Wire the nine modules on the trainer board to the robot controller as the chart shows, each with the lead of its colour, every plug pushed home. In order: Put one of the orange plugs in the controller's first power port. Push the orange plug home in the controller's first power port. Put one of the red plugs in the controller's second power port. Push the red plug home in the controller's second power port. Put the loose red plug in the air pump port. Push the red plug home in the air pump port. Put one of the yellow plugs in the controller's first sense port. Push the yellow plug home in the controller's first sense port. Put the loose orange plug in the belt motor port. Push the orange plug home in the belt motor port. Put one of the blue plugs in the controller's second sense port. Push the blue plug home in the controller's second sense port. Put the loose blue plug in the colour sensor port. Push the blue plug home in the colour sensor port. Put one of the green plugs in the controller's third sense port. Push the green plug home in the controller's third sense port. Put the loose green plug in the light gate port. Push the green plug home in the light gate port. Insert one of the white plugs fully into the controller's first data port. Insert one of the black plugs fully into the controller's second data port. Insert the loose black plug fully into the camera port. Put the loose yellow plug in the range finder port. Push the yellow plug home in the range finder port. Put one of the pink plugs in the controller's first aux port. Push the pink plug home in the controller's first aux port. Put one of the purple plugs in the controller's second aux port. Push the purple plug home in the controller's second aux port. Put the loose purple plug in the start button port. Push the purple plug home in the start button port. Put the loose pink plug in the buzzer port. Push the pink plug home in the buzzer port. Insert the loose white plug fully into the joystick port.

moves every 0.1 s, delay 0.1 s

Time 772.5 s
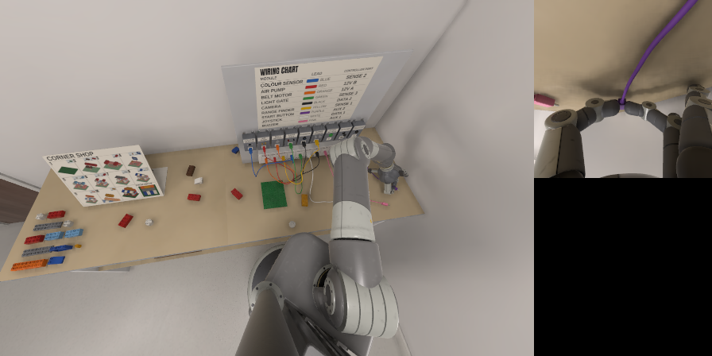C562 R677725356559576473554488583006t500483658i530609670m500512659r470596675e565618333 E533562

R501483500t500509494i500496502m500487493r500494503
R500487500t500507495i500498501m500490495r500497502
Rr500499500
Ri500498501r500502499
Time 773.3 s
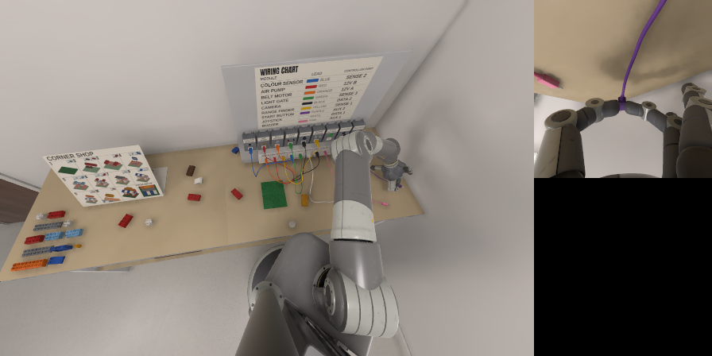C562 R677718356559576472554488583006t500483657i530603673m500512660r470593677e564612333 E533562

Ri500515490r500516491
Ri500514488r500516490
Ri500511491r500515489
Rr500513489
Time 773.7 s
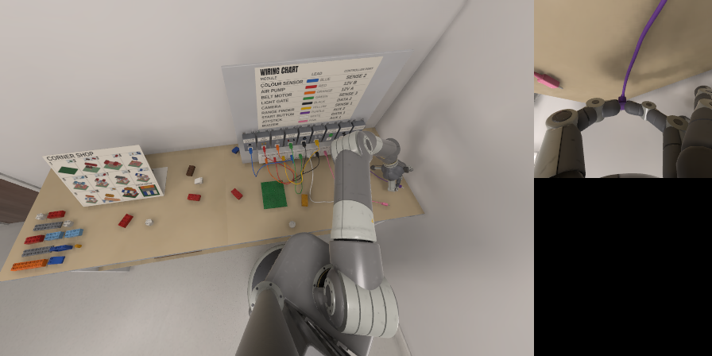C562 R677718356559576472554488583005t500484658i530620661m500512661r470612667e564612333 E533562

Rr500509492
hold
hold
hold
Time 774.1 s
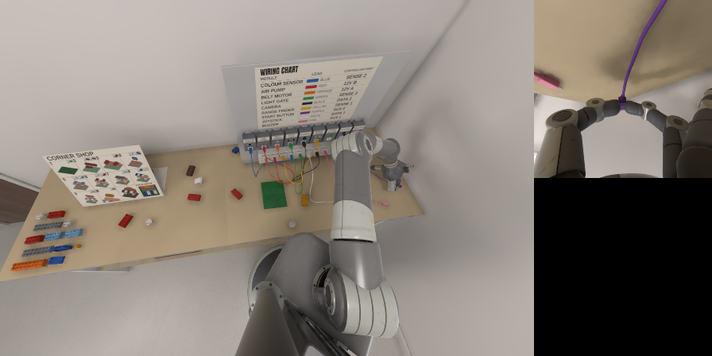C562 R677718356559576472554488583005t500484658i530627655m500512661r470625656e564612333 E533562

R497495500500497500500
R492487500501493500500
R486476500501488501500
R481468500501483501500e474454496
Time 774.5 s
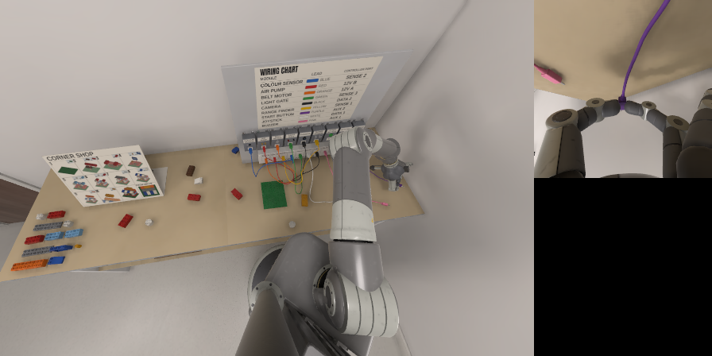C562 R674714356560576477548488587005t500484658i530627655m500512661r470626656e562608333 E533562

R476463499501479501500e472446491
R473460499501477501500e480436483
R472462500502475501500
R472467501502474501500
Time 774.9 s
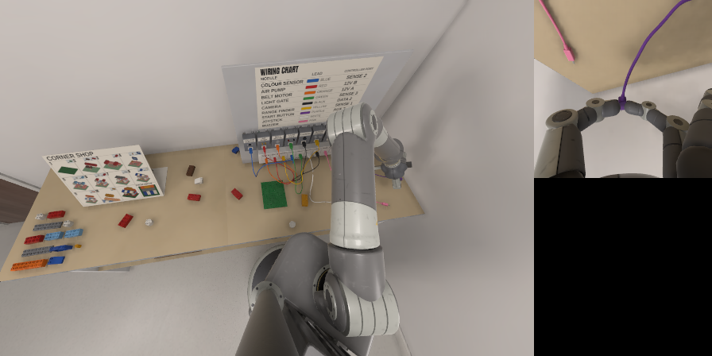C562 R664697357563577500517486598005t500484658i530627655m500512661r470626655e552583329 E533562

R470473503501471502500
R469477504501469502500
R470480504501469503500
R470482505501469503500
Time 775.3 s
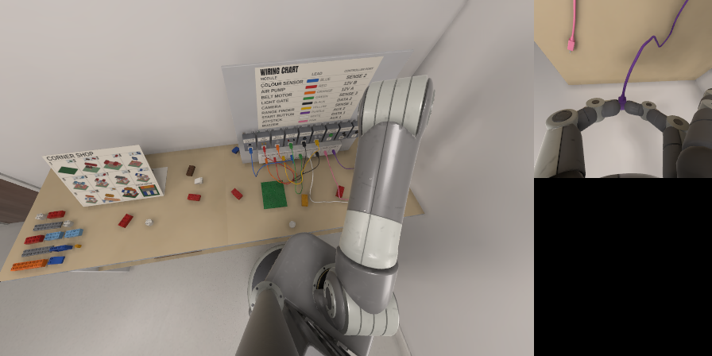C562 R649686359555578529472485595005t500484658i530627655m500512661r470626655e556556314 E533562

R472483506501471503500
R476485505500475503500
R479486505500477503500e532481462
R480487505501479503500e527486467
